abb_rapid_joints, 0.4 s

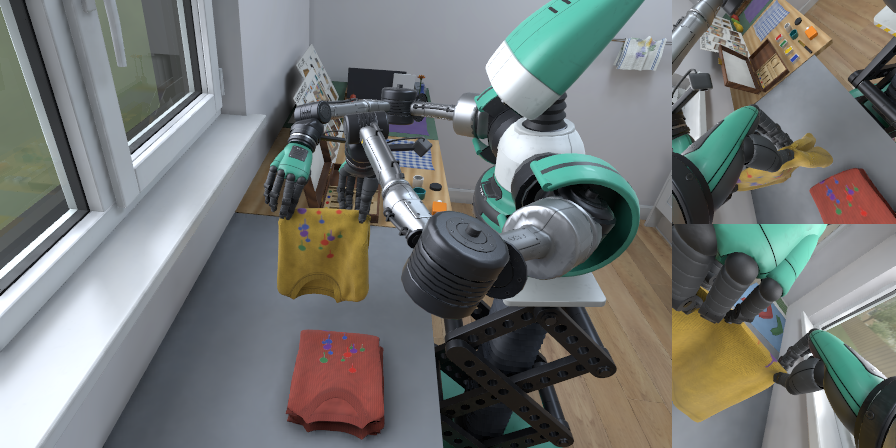R joints 89 34 -75 95 105 -48 -44, 523 62 283, 24 30 -92, -6 95 30, 2, tips 15 36 125, 21 52 126, 8 53 128, -13 47 122, -28 49 109. L joints 113 49 -90 122 109 -69 -15, 368 51 287, 2 19 -98, -4 98 19, 1, tips 14 -35 125, 21 -51 126, 5 -51 126, -13 -48 122, -28 -49 110. Torso joints 234. Base. Camera 356 834 783, 7 -83 -56, -99 -11 4
T_ROB_R: MoveAbsJ [88.8,33.8,-74.9,94.7,105.2,-48.1,-43.9], vmax, fine, tool0;
T_ROB_R: g_MoveTo 1.6;
T_ROB_R: Set_thumb [15.4,35.7,125.1];
T_ROB_R: Set_index [21.1,52.0,126.1];
T_ROB_R: Set_middle [8.5,52.5,127.6];
T_ROB_R: Set_ring [-12.7,46.6,121.8];
T_ROB_R: Set_little [-27.8,48.7,109.3];
T_ROB_L: MoveAbsJ [112.7,48.9,-89.8,122.2,109.4,-68.9,-15.5], vmax, fine, tool0;
T_ROB_L: g_MoveTo 1.5;
T_ROB_L: Set_thumb [14.3,-34.8,124.9];
T_ROB_L: Set_index [20.6,-51.2,125.9];
T_ROB_L: Set_middle [5.0,-51.3,125.6];
T_ROB_L: Set_ring [-13.0,-48.2,122.4];
T_ROB_L: Set_little [-27.8,-49.0,109.5];
Set_torso [234.2];
Set_base [0.0,0.0,0.0];

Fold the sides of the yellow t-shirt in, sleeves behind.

T_ROB_R: MoveAbsJ [89.1,28.0,-77.3,95.9,100.0,-41.4,-35.8], vmax, fine, tool0;
T_ROB_R: g_MoveTo 0.0;
T_ROB_R: Set_thumb [19.8,73.2,106.2];
T_ROB_R: Set_index [18.9,29.2,114.8];
T_ROB_R: Set_middle [4.5,39.3,119.6];
T_ROB_R: Set_ring [-12.7,47.3,121.8];
T_ROB_R: Set_little [-27.7,48.7,109.3];
T_ROB_L: MoveAbsJ [112.7,60.8,-88.2,128.9,111.6,-73.8,-20.1], vmax, fine, tool0;
T_ROB_L: g_MoveTo 0.0;
T_ROB_L: Set_thumb [19.3,-72.6,106.7];
T_ROB_L: Set_index [19.0,-29.6,115.9];
T_ROB_L: Set_middle [5.0,-40.4,119.7];
T_ROB_L: Set_ring [-12.8,-47.4,121.9];
T_ROB_L: Set_little [-27.7,-49.0,109.5];
Set_torso [235.0];
Set_base [-0.2,0.0,0.0];
